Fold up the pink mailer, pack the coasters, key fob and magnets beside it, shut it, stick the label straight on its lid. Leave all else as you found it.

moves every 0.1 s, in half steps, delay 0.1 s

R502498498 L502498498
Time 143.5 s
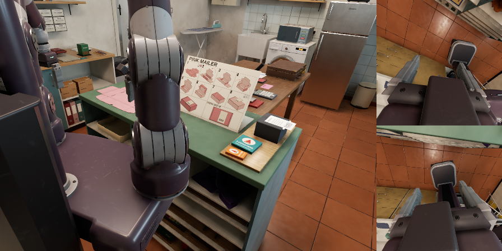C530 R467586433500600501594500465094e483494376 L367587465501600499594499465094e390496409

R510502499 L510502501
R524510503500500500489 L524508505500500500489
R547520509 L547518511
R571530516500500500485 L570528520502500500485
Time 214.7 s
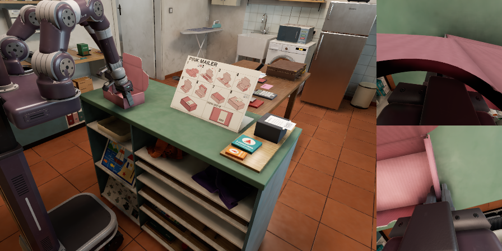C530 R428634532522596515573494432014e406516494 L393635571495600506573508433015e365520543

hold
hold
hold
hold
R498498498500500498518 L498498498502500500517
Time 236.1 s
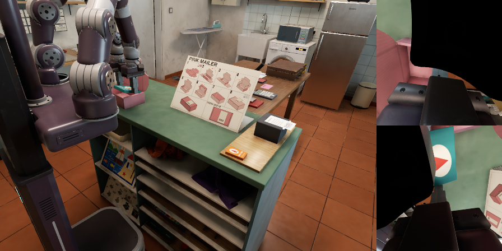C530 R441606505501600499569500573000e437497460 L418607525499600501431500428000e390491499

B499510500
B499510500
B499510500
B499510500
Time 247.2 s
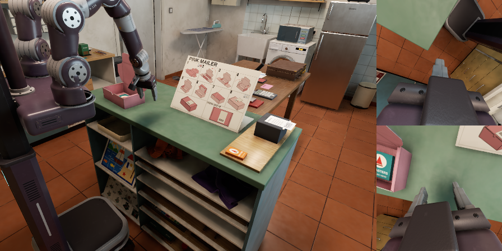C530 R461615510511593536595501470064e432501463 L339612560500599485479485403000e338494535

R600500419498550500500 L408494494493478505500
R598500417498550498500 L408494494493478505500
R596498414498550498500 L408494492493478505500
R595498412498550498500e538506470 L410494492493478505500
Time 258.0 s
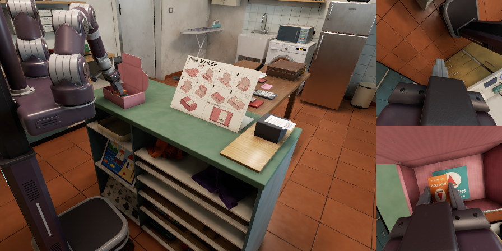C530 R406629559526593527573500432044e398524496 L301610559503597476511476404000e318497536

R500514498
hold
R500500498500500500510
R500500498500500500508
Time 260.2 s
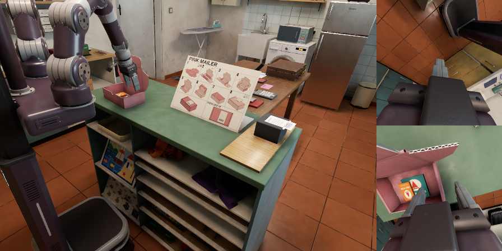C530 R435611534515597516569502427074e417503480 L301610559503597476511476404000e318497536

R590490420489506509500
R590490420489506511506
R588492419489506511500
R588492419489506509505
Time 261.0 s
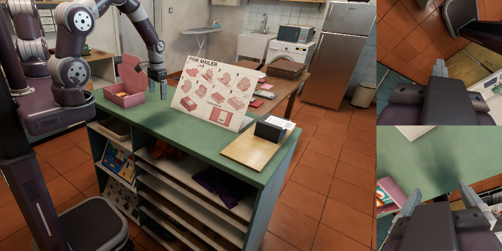C530 R470608504502600503563501422094e439500466 L301610559503597476511476404000e317498536

R520498480
hold
hold
hold
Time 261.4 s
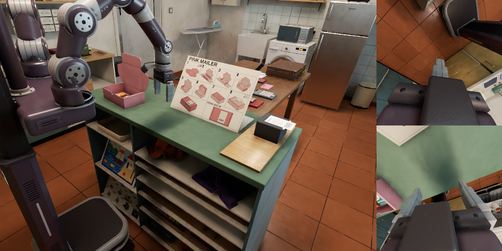C530 R477607498500600500561500421094e442501465 L301610559503597476511476404000e318498536

B500498501
B500492502
B500484505
B501475508
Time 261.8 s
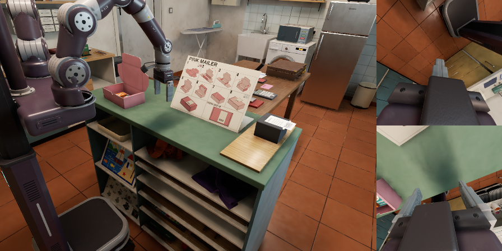C530 R477607498500600499561499421094e443501464 L301610559503597476511476404000e318497535

B501467510
B501459512
B501452515
B501447517
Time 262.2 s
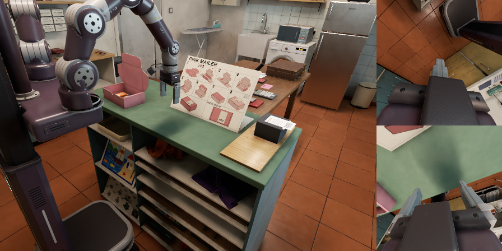C530 R487607492500600499564499423094e453501457 L309610547504597476514476404000e326497524

R500498498 B501441518
B502436519
B502432521
B502431522
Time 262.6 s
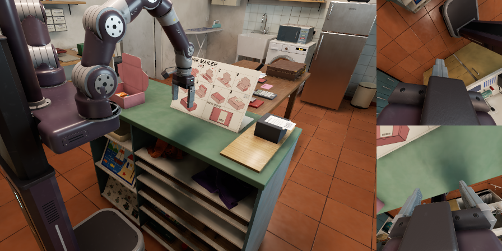C530 R503607482500600499568499427094e471501446 L323610528505597476519476405000e341497506

B502429522
B503428522
B503430522
B502431521
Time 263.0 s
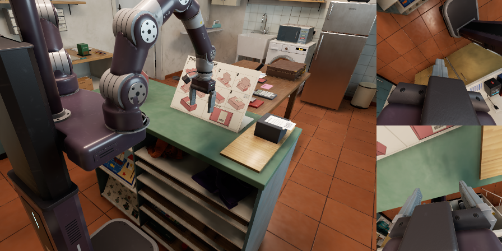C530 R524607471500600500573500431094e494501433 L341610505506597477525476406000e361498485

B502434520
B502438519
B501443518
B501450516
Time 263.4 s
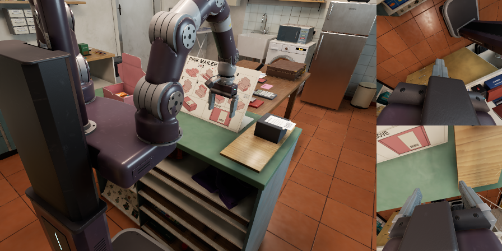C530 R544607463500600500577500436094e517501423 L360610485508597478531476408000e380497466

B501457514
B501463511
B501471508
B500479506
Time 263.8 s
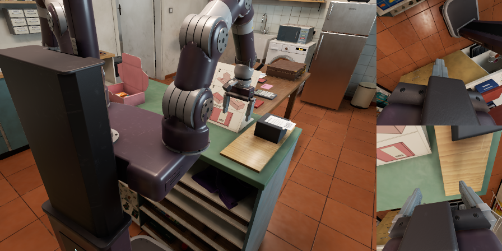C530 R559607457500600500579500439094e532501417 L373610472508597478535476409000e394497454

B500488504
hold
hold
hold
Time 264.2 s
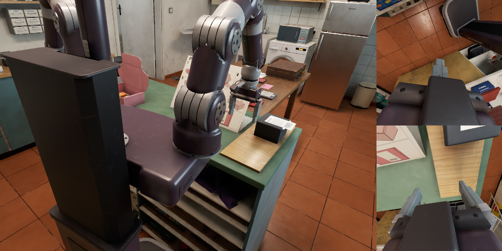C530 R563607456500600500580500440094e537501415 L377610468509597478536476410000e399497451

hold
hold
R520500504506500497500
R538502516511500491500
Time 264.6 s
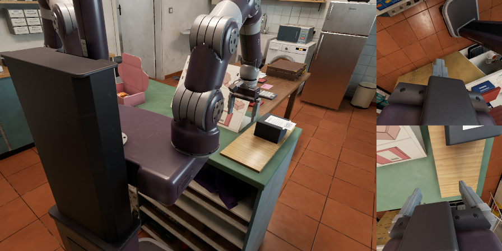C530 R562607456500600499580499440094e537501415 L377610469509597478536476410000e398498451

R563504531520500486500
R588504544528500481500
R605504552531500477500
R612502557531500477500
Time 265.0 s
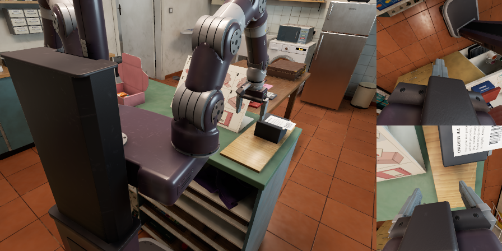C530 R575608463509599513580500440094e541503415 L377610469509597478536476410000e398498451

R612500557524500483500
R612498557515500488500
R604498562509500493500
R593498569
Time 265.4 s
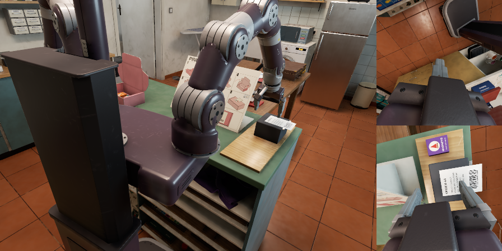C530 R599609475521594528580501440094e551512418 L377610468509597478536476410000e398497451

R578500577
R561500579
R541498563
R525496543
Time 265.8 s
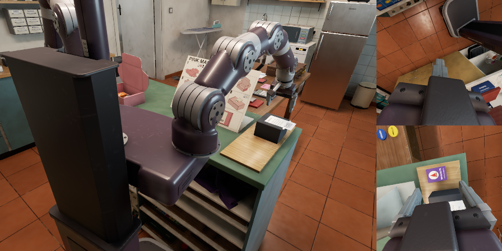C530 R615609491521593529580501440094e560529427 L377610469509597478536476410000e398497451

R512496521
hold
hold
hold
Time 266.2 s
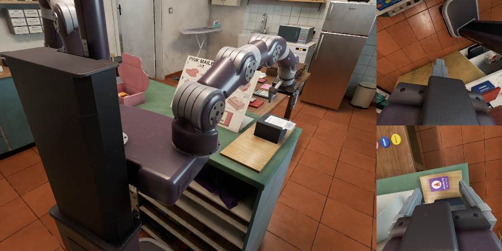C530 R619608497522593530580500440094e562536430 L377610468509597478536476410000e398497450

R500512500
R500526502
R500548502
R500566502
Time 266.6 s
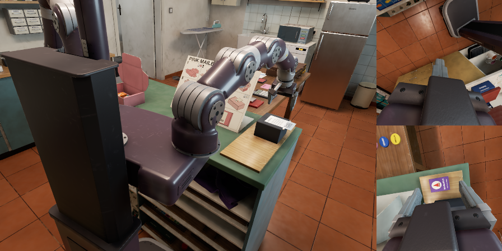C530 R619611498522593530580500440094e562538431 L377610468509597478536476410000e398497451

R498576500
R498572498
R498558498
R500542498
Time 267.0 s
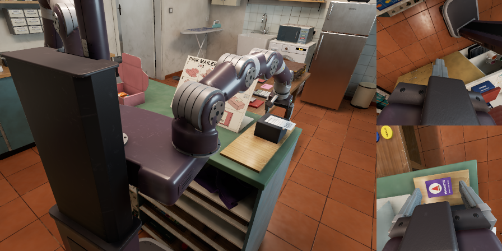C530 R619627498522593530580500440094e563548432 L377610469509597478536476410000e398497451

R500524498
R500512496
hold
hold
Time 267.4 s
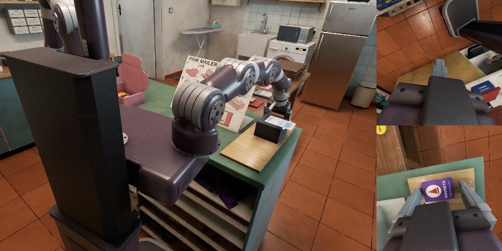C530 R619633498522593530580500440094e564553433 L377610469509597478536476410000e398497451

hold
R498498498500500500471
hold
hold
